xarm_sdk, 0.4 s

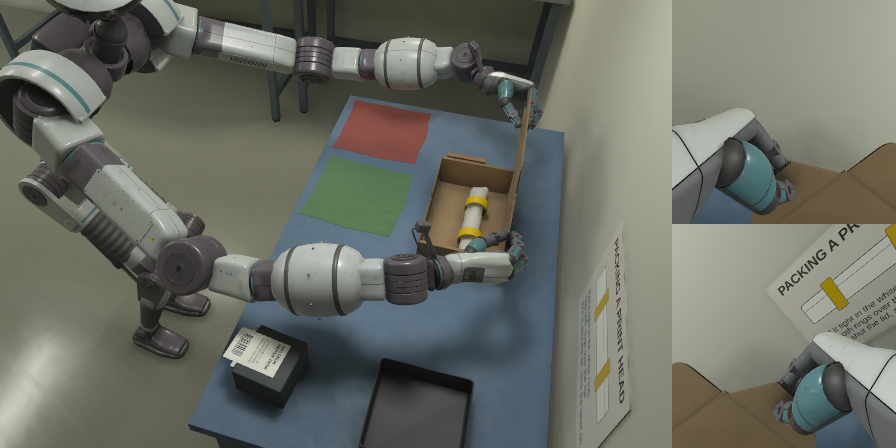R 1101 -169 1056, 27 93 -26, 96 -26 8, 0, tips 22 51 153, 30 70 153, 6 71 155. L 1105 243 1057, 27 -93 -25, -96 -27 -6, 0, tips 21 -46 153, 30 -64 155, 5 -67 154. Base. Camera 997 -1006 1939, -20 65 -74, 96 29 0
right.set_servo_cartesian([1100.9, -169.3, 1056.3, 163.7, -74.2, 90.7])
right.set_gripper_position(0)
right.move_thumb(21.8, 51.2, 152.5)
right.move_index(30.2, 70.2, 153.5)
right.move_middle(6.0, 71.4, 154.6)
left.set_servo_cartesian([1105.1, 243.0, 1057.2, -166.9, -75.0, -87.2])
left.set_gripper_position(0)
left.move_thumb(21.4, -46.5, 153.1)
left.move_index(29.9, -64.3, 155.2)
left.move_middle(5.4, -67.4, 154.0)
base.move(0.0, 0.0, 0.0)

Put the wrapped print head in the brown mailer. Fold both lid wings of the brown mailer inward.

right.set_servo_cartesian([1099.1, -169.7, 1056.9, 163.7, -74.2, 88.4])
right.move_thumb(22.6, 60.3, 149.5)
right.move_index(30.0, 66.1, 152.3)
right.move_middle(6.2, 66.5, 152.6)
left.set_servo_cartesian([1103.2, 243.0, 1057.2, -167.0, -75.0, -85.0])
left.set_gripper_position(4)
left.move_thumb(22.4, -57.0, 149.4)
left.move_index(29.7, -56.0, 151.6)
left.move_middle(5.6, -65.0, 152.8)
